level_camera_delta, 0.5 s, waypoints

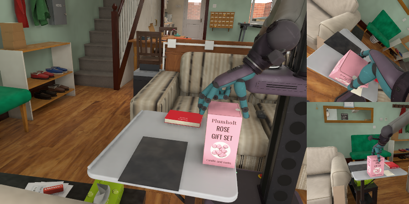R 201 248 624, -1 100 0, -97 -1 23, 96, tips 15 -12 123, 24 106 124, 6 106 125, -10 40 66, -22 40 58. Camera 698, 1 34 94, 100 -2 0

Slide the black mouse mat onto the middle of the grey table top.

R500462501t500500500i500500500m500501500r500500500l500500501
